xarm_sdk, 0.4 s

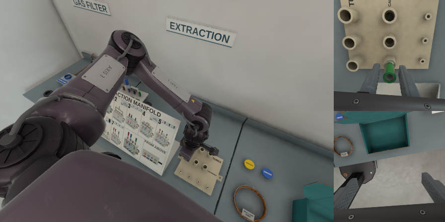R 352 -487 477, 0 0 -100, 0 -100 0, 110. L 381 113 68, 0 0 -100, -100 -1 0, 32. Base. Head 36 52. Camera 116 42 726, 50 36 -79, 59 -81 0
right.set_servo_cartesian([351.6, -486.9, 477.3, -179.9, 0.1, 0.0])
right.set_gripper_position(850)
left.set_servo_cartesian([380.8, 113.3, 67.7, -180.0, -0.1, -89.6])
left.set_gripper_position(246)
base.move(0.0, 0.0, 0.0)
head.move(36.0, 52.0)

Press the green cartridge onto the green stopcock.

right.set_servo_cartesian([351.4, -486.6, 477.4, -179.9, 0.2, 0.0])
left.set_servo_cartesian([381.1, 113.2, 67.9, -179.9, -0.2, -89.7])
left.set_gripper_position(0)
head.move(35.9, 51.9)
